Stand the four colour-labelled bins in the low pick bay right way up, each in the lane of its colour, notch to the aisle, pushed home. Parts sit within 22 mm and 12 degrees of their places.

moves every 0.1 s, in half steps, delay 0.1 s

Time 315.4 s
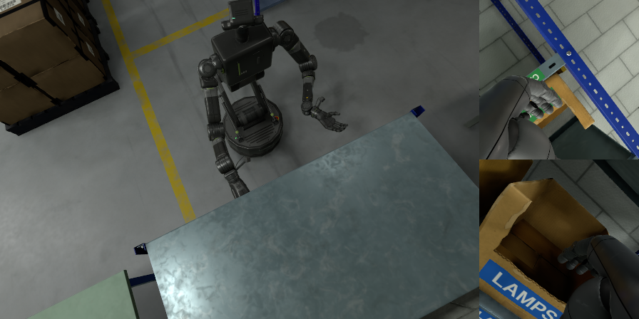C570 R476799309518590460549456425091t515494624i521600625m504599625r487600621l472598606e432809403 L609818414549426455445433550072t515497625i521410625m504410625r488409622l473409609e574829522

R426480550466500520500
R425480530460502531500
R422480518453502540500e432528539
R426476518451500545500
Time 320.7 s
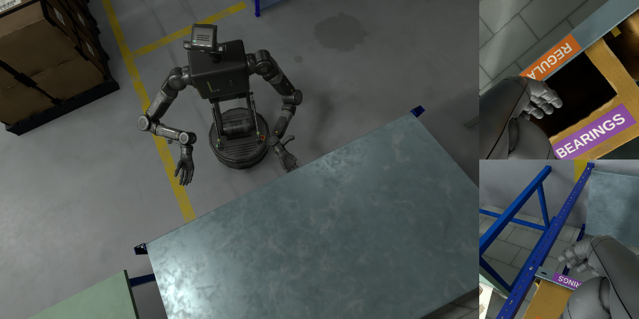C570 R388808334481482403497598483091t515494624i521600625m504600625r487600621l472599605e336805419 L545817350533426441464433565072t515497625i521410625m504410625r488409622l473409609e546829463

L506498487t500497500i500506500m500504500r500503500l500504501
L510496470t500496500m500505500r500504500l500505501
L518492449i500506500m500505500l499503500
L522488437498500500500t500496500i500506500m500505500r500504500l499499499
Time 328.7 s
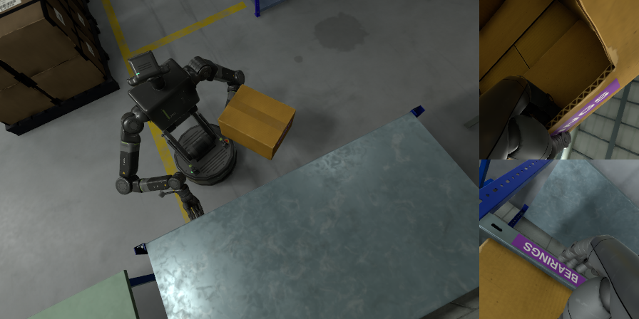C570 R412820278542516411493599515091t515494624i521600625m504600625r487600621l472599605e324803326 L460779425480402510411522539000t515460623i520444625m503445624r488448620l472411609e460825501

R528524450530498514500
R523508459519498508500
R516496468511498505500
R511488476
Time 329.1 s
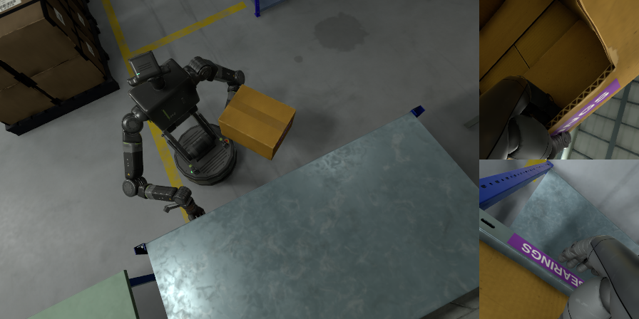C570 R417824269541534415485594530090t515494625i521600625m504600625r487600621l472599605e333800323 L460779426480402510411522539000t515460623i520444625m503445624r488448620l472411609e460825501

R508474481500500500500
R508460481498500498500
R509456477487500494500
R511464472474502489500
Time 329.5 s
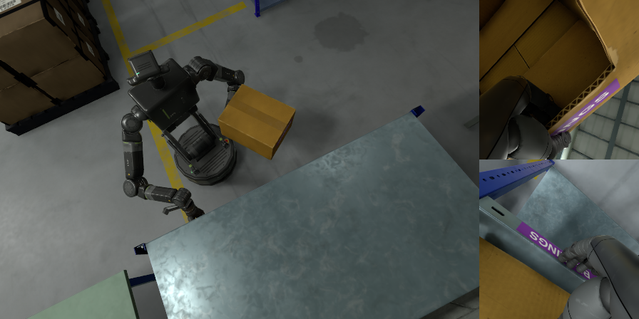C570 R419817267542529414488596526092t515493624i521600625m504600625r487600621l472599605e334798322 L460779426480403510411522539000t515460623i520444625m503445624r488448620l472411609e460825501

R512476468464502484500t500502500
R514484468455500479500
R514490468448500474500t500504501
R514494468444500473500t501505501e485542528
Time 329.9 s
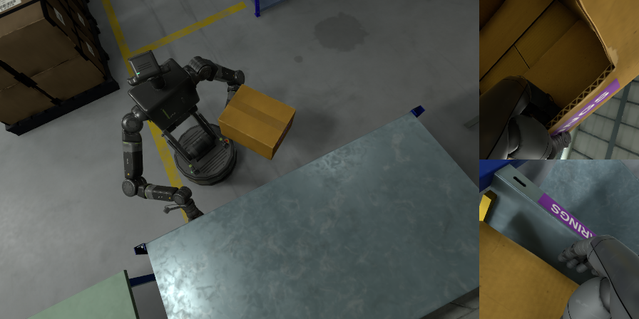C570 R422811259543488410505599490094t514491623i521600625m504600625r487600621l472599605e331802324 L460779426480403510411522539000t515460623i520444625m503445624r488448620l472411609e460825501

R512496470444500473500t501506501
R513496472444500475500
R511496478455498479500t502507502
R508498487468498486500t502507502
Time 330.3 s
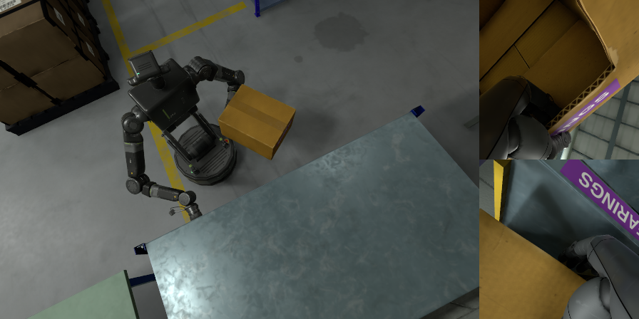C570 R424809255538451421521587456093t515492624i521600625m504600625r487600621l472599605e332811331 L460779426480403510411522539000t515460623i520444625m503445624r488448620l472411609e460825501

R503498494483498492500
R502498498t501508502
hold
Rt501508502
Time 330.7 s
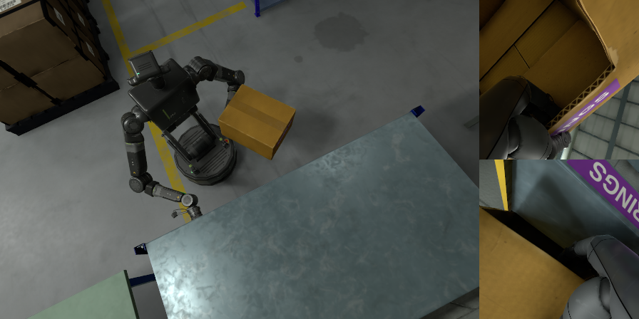C570 R424809254537446424523584452092t515493624i521600625m504600625r487600621l472599605e333813332 L460779426480403510411522539000t515460623i520444625m503445624r488448620l472411609e460825501

Rt501505501i500497500m500497500r500496500l500498501 L502498500
R500494500498500498500t500502501i500495500m500495500r500494500l500496502 L510502501497500504500i500517493m501506497
R500488502496500497500t500501500 L521508503496502513500
R500486500489500493500i500496500m500495500r500494500l500496502 L537518505493504523500
R502484498481500490500t501500500i500496500m500495500r500494500l500496502 L552524510490504532500t501471486i498515494
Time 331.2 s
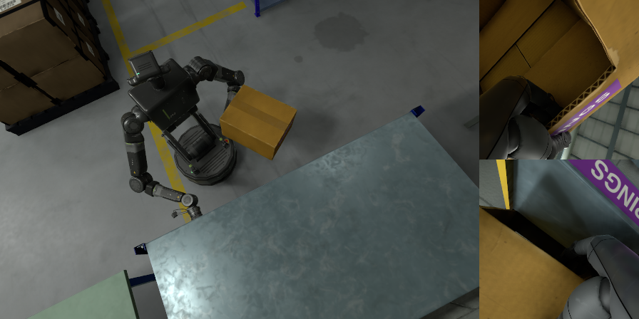C570 R424807254535443426525582448087t515492624i521594625m504594625r488594621l472595607e333814333 L465781426490401513409514540000t515460624i523445625m504445624r488447620l472411609e458826501

R501488496476500487500i500496500m500495500r500494500l501500500 L568532512487506542500
R502488498474498487500i500496500m500495500r500494500l500501500 L576538513486508550500
R502488498472500487500i500496500m500495500r500494500 L576548514485508554500
R502484498472500487500i500495500m500495500r500495500 L568554515483506555500
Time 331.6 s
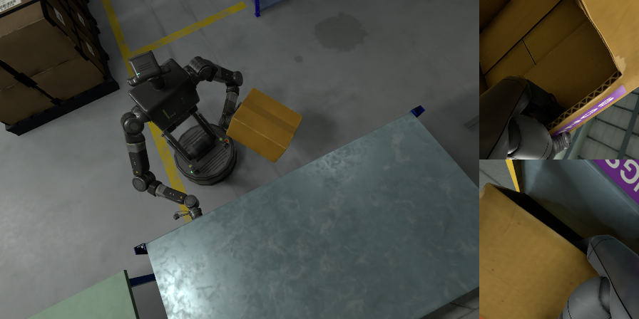C570 R424804254530427438532568434081t515493624i520589625m504588625r488586621l472595607e337817335 L482790429525405521411486544000t515460624i523445625m504445624r488447620l472411609e455827502

R500474502476500489500i501495500m500495500r500495500l500501499 L561560517482504553500e488504503
R499468506483500492500i501495500m500495500r500495500l500502499 L554562515480504551500
R495472511485500492500t499500500i500495500m500495500r500495500 L546566514480504551500
R492480515485500492500i500495500m500495500r500495500 L540572515476504551500
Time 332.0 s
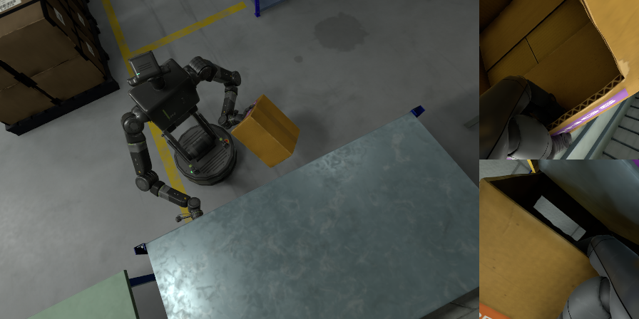C570 R424799255525418448536557426076t516493624i521584625m504583625r488580621l472596606e339817335 L494803432555422530421463549000t515460624i523446625m504445624r488446620l472411609e452829503

R489486522485500494500i500495500m500495500r500495500 L532576516474502552500t502470485i497513494r501505498
R487490526487500496500i500495500m500495500r500495500 L524574517474500552500
R486492532487500494500i500495500m500495500r500495500 L516572514472500550500
R483494538487502494500i500495500m500495500r500495500 L510568513470500546500e485502510
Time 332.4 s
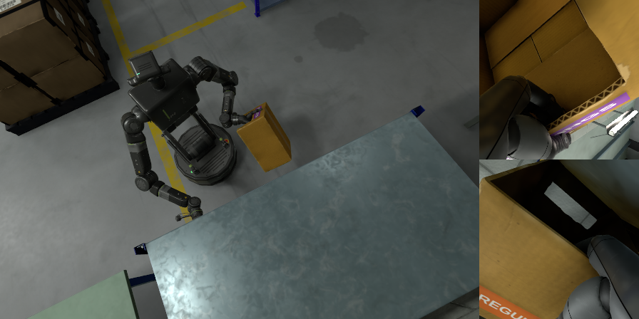C570 R422797259521412457538548421070t515493624i521578625m504576625r488574621l472597606e337818336 L501820435579454540439445557000t514461624i522446624m504445624r488445621l472411609e447830504

R481494543487502494500i500495500m500495500r500496500 L503566512468498546500e485500510
R479494545487502494500i500495500m500495500r500496500 L498564512466496547500t504470485r501507497
R478494551485502494500i500495500m500495500r500496500 L493560509461496545500
R475496558483502494500i500495500m500495500r500496500 L489554505459494542500
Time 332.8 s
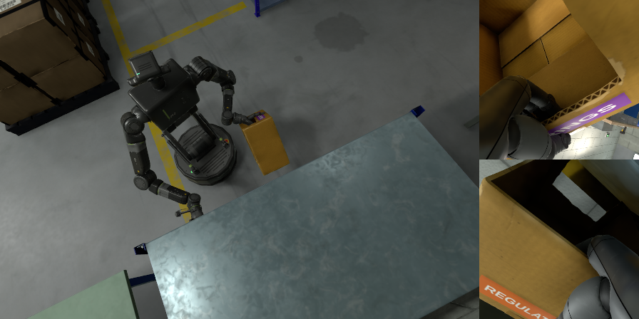C570 R418796269516408466539538416063t515493624i521571625m504570625r488569621l472597606e333820339 L502836438587493548457442569000t514460624i522447624m504444625r488443621l472411609e443830506

R472496564483502494500i500495500m500495500r500496500 L486544500457494540500
R469496571483502494500i500495500m500495500r500496500 L485538496454492538500
R465496577483504492500i500495500m500495500r500496500 L485528492454492534500t505471486i498512495r501510495
R464496581483504492500i500494500m500495500r500496500 L487520490454492532500
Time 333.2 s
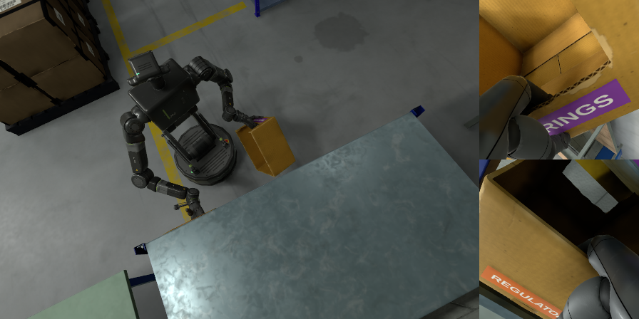C570 R412795283512404477539526412057t515492624i521565626m504564625r488564621l472597606e327822343 L499848438581533549468455584000t513460624i522447624m504444625r488441622l472411609e438830508

R464496583483504492500i500494500m500495500r500496500 L488510485453492530500
R461496590481504492500i500494500m500499500r500496500 L490502483449492529500
R458498596481504492500i500494500r500496500 L491492479445490527500
R456498600481504492500t500501500i500498499m500499499r500495500l501493503 L493484479445490525500t506472486i498513494m500508496r500509496
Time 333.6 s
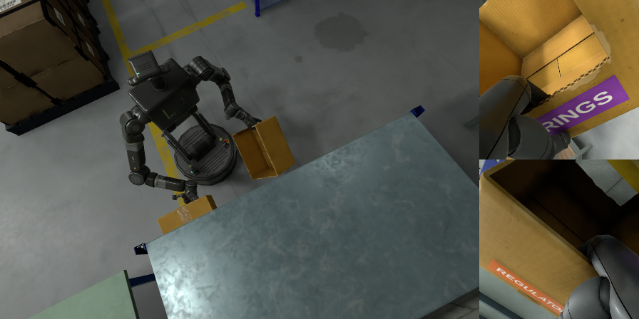C570 R402795304506401490538511408052t515492624i521558626m504560626r488559621l472597606e320825348 L496851433565568534469483594000t514459624i521446625m504444625r488442621l473411609e434830511

R455498603481504490500t501515502i499493497m500495498r500495500l501491503 L497476476446490523500
R455498605479504491500t501530502i499488494m500491497r500496500 L501468476448490523500
R457500602479504491500t501538500i499482492m500490496l500496501e475506523 L505460477448492521500
R457498604479504491500t501525499i499481491l500498501e476504521 L509452477444490519500i501515493l499501500
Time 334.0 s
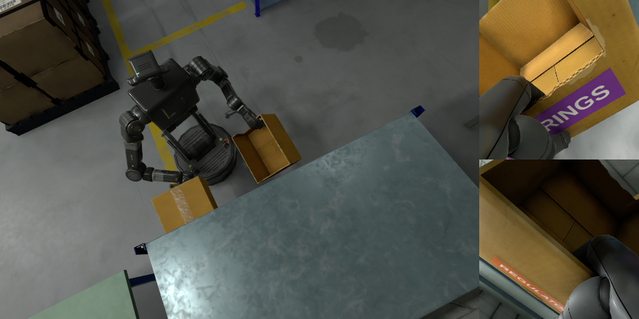C570 R392795326500400503535497407019t515518627i521551623m504552623r488554621l473588609e313827354 L495846427551586509463512592000t515459624i519445625m503445625r488444620l472411609e431829513

R454498601481502490500t501516496i499482492m501492498r500496500 L511444478444490519500
R452500601481502490500t501519491i497481494m501488499r500494500 L514438480444490517500
R459500588483500492500i497483494l500501500 L512442484449492514500m501507496l500501500
R467500575485500492500t500520491i498483492 L510450487457494511500l501502500
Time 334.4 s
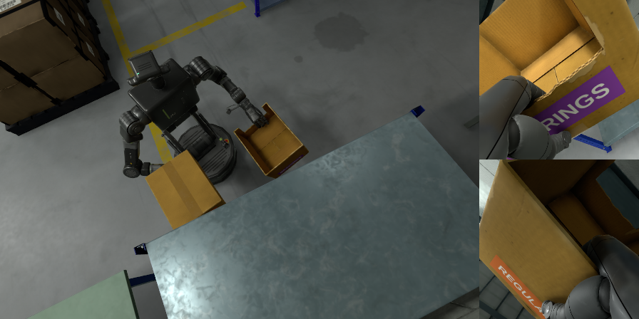C570 R383795345495401514534485407000t516528624i520544623m505542621r488549622l472587610e307827360 L497836423540590481455537581000t515459624i522445625m503445625r488444620l471412609e429829513

R478500549489500493500t500522491i497481489 L509464491471496508500
R487500528i497483490m500496498 L507476493480496505500
R495498511496500499500m500495497 L503488496488498502500l501502500e491504491
Le495504495
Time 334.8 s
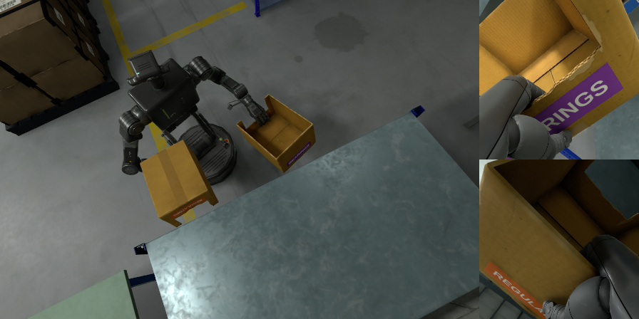C570 R379796355492402518534480408000t516527623i521542623m505541622r488547621l472588610e305827363 L498829421536587466450549571000t516459624i522445625m504445624r488446620l472414609e428830513

hold
R502498498
hold
Rt500523492i497485491m500495497 Lt503473487i498516493l500501500 B499496498
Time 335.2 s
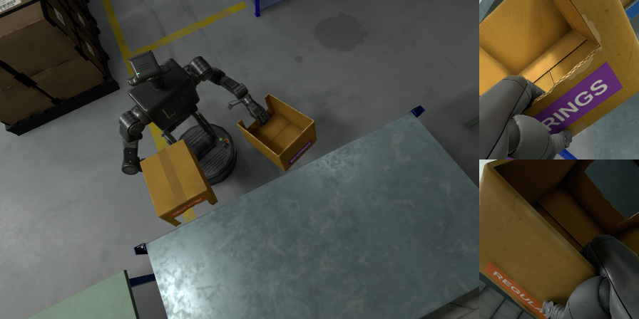C570 R379796355492402519533479408000t516527623i521542623m505541622r488547621l472588610e305828363 L498829420536586465450550571000t516459624i522445625m504445624r488446620l473416609e427830512

B497488495
R498498498498500498500 B494479492
R493500495 B492470489
Rt499523492m500494496 B490462486
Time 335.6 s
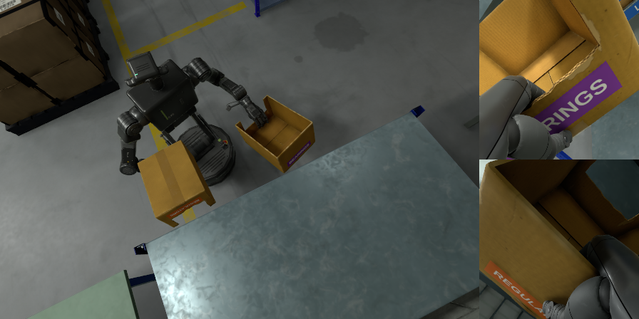C570 R370796351492402520531479407000t516527623i521542623m505541622r488547621l472588610e296828360 L491829414535587464451550572000t517459624i522445625m504446624r488446619l472417609e421830507

B488455483
B486450481
Ri497486492 B484444479
B482439477
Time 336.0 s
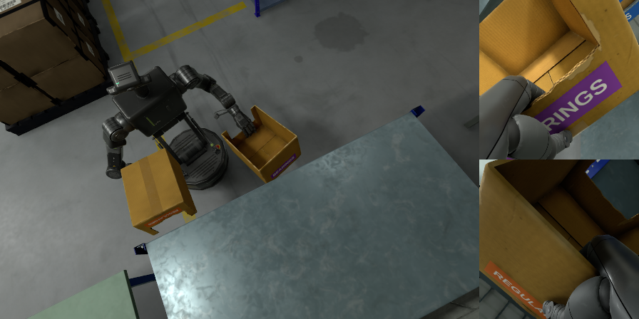C570 R345796341493402520526479406000t516527623i521542623m505541622r488547621l472588610e272828355 L469829397532587462455550574000t517459624i522445625m504446624r488446619l472417609e405830494

Rm501493495 Lt501473486i498517492l500501500 B482437476
B482435475
B481434475
B481434475
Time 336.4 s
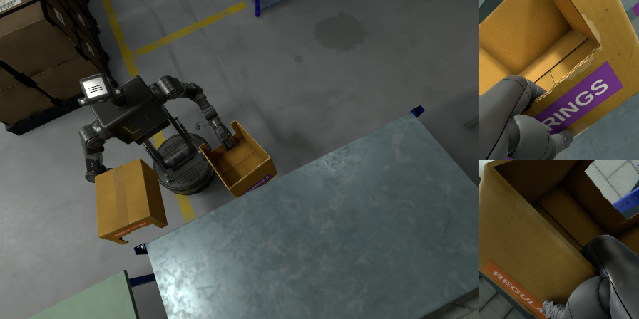C570 R311796331495402521519479404000t516527623i521542623m505540621r488547621l472588610e239828350 L439829377530587460461550578000t517460624i526446625m504446624r488445620l472418609e383830479

B481434476
L502498500498500500500 B482436476
Rt498522492i498487493m501492494 B483440477
B485445479
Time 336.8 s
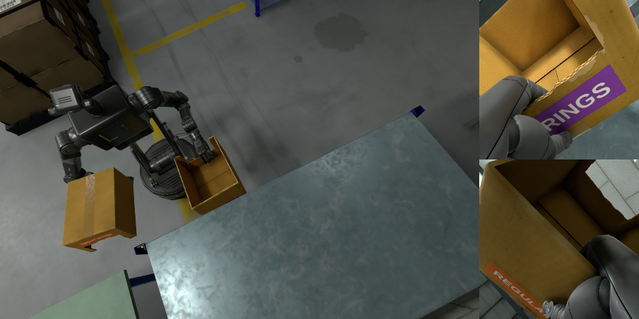C570 R280796324496402521513479403000t516527623i521542623m505540621r488547621l472588610e207828347 L411829362527587458466549580000t516460624i526446625m504446624r488445620l472418609e360830465

B486451482
Li494516492l500501500 B488457484
B490463486
Lt502472487i493517492r501507496 B492471489
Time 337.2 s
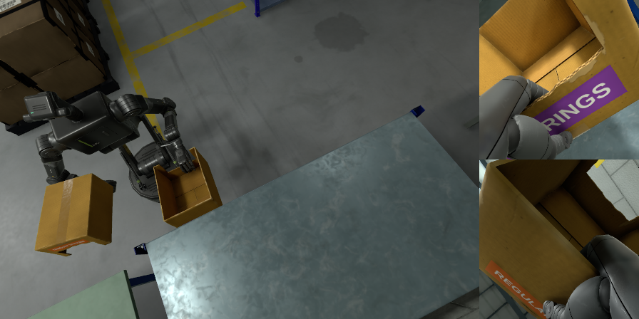C570 R253796319497402521507479403000t515527623i520543623m505540621r488547621l472588610e185828347 L386829349524587456471549582000t516461624i528447624m504446624r488445620l472419609e343830457

Li491517491l500501500 B494480492
B497489495
Rt498522492m501491493 Lt504471486i495516492
hold
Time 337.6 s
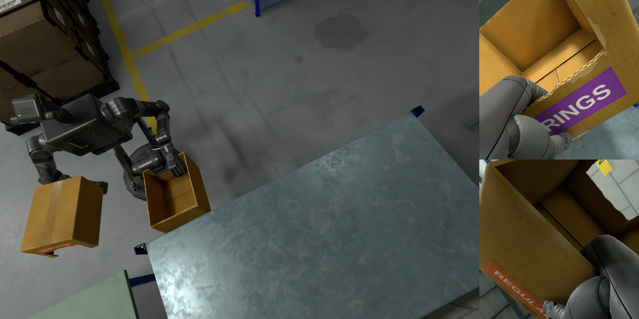C570 R246796318498402521505479402000t515527623i520543623m505540621r488547621l472588610e178828347 L379829346524587456472549582000t515461624i525447624m504446624r488445619l472419609e339830455

hold
L498496498
Li495517491r501506497l500501500
hold
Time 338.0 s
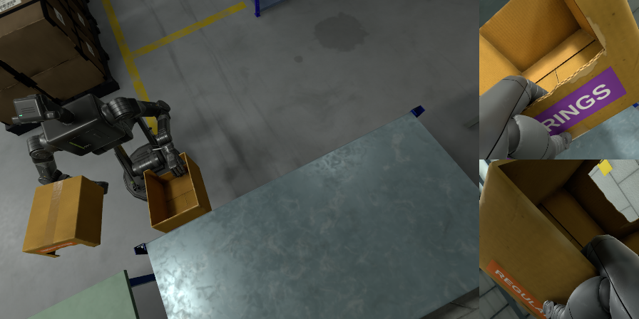C570 R246796318498402521505479402000t515527623i520543623m505540621r488547621l472588610e178828347 L380829346523587456472549582000t515461624i525447624m504446624r488445619l472420609e339830455

hold
Lt505471486i499514494l500501500
Rt497522492m501490492
hold
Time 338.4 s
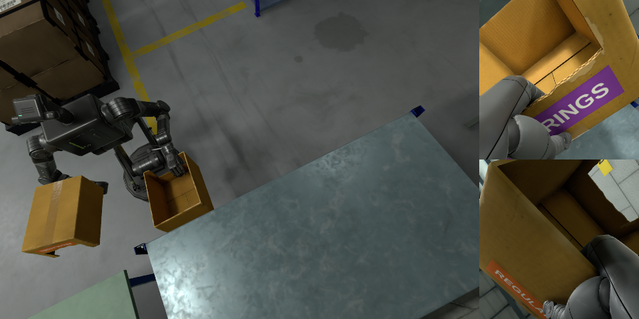C570 R246796318498402521505479402000t515527623i520543623m505540621r488547621l472588610e178828347 L379829346523587456472549582000t515461624i520446625m504446624r488446619l472421609e339830455

R500500498500500500500
R497502490504500498500 L507494491502500502500
R490506481509498493500t496522492i499488494 L516488482507500505500i499515493r501504498l501501500
R481514464520496483500 L531482462513502508500
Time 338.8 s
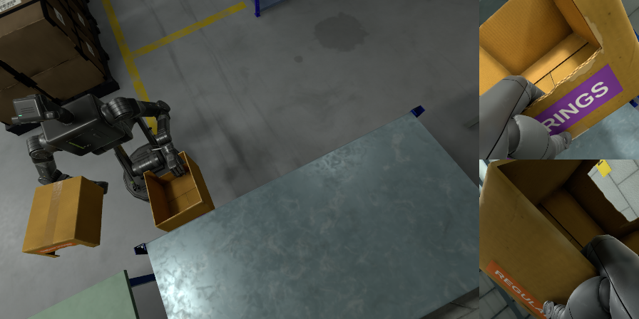C570 R245796317497402519505481402000t515527623i520543623m505540621r488547621l472588610e178828347 L380828345522588458471548583000t515461624i520446625m504446624r488446619l472421609e343830452

R471522447531496476500 L543476444520502512500
R463528432539494471500 L547474429517500510500i501514494r500503499l500501500
R460534426544494466500 L545474424513500506500
R459542431546494464500 L542476418508500503500
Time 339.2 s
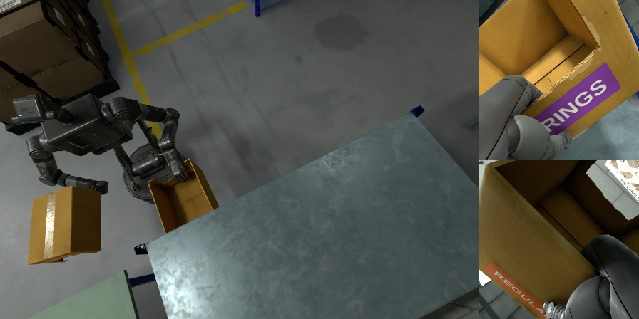C570 R237803303476403490508508401000t515527623i520542623m505540621r488547621l472588610e178828349 L390824332514594470468533589000t516460624i519445625m504446624r489447619l473422609e363828432

R460550437546494462500i499489494m501489491 L542476414504500503500
R463556444545494460500e497500506 L541480412502500502500
R463564448547496458500e495498507 L541482410502500500500
R466568458545498458500e495500511 L541488408
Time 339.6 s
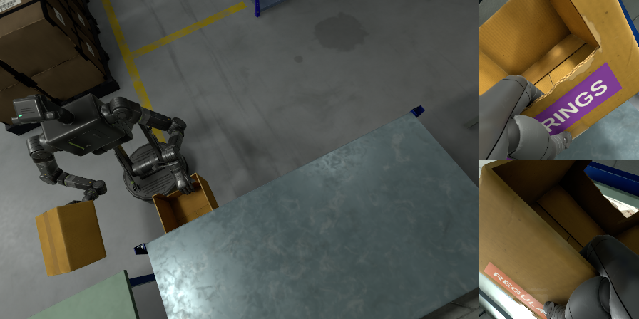C570 R230814290455419462517534408000t515527623i520542623m505540621r488547621l472588610e178829351 L398821316512596475468528591000t516460624i519445625m504446624r489447619l473422609e373823412

R472566467541498458500i499490495 L541492408498500500500
R477566477539498457500 L539494412
R478564485537500455500 L536494417
R481564492536502451500 L534500417496500499500
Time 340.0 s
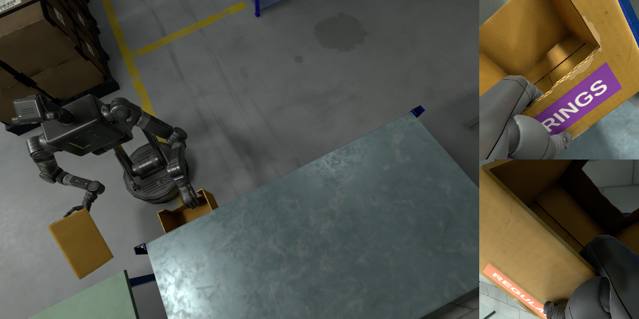C570 R223832283434456439533555424000t514527623i520542623m505540621r488547621l472588610e177829355 L408820296511597477467526591000t516460624i519445625m504446624r489447619l473422609e375817394

R486562498534504451500 L530504418496500501500t503472486i501515493l500501500
R490558503530504450500m502488490 L523510425497500504500
R495552507528504448500e488494514 L520516433497500504500
R499544510523506447500e486492514 L517522441497500504500
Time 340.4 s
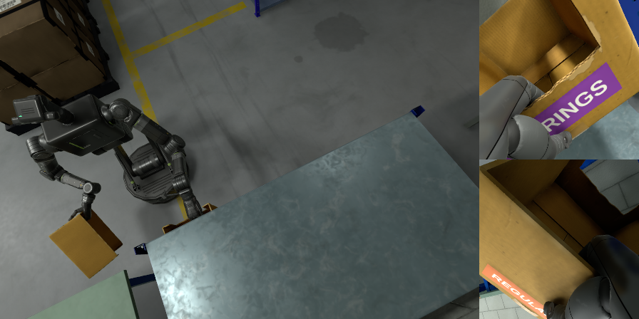C570 R220845282424492436549558435000t514527623i520542623m505540621r488547621l472588610e175828358 L413822282508597477466524591000t516460624i520445625m504446624r488447619l473423609e375810380

R503538512521508445500 L518524447499500506500
R509528511519508441500m502486489 L517522458501500504500t502472487i499516492l500501500
R513520510517508441500 L516516464502500502500
R517510508513508442500 L512508468
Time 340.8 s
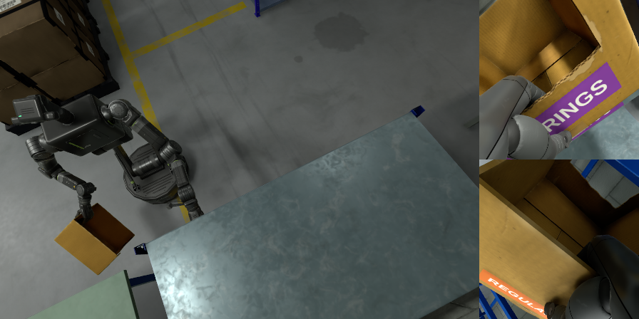C570 R222854284426534442567544441000t513527623i520542622m505541621r488547621l472587610e173827362 L417827271504597478466522591000t516460623i519445624m504446624r488447619l472424609e373802370

R519502506511510442500 L513508472
R522490501509510442500 L513508474500500500500
R524482497507510441500 L511508474
R527470493502510437500 L507508479
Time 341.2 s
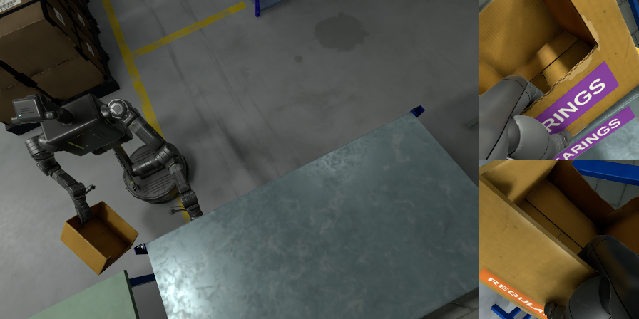C570 R226856286443567451576519438000t513527623i520541622m505541621r488547621l472587610e171825366 L420827265504598479466521591000t516459623i518444624m504446624r489447619l472424609e373795364

R527460489500512436500 L504508487
R524450485500512437500 L503508492
R522444481498510440500 L501508494
R520438479499510442500
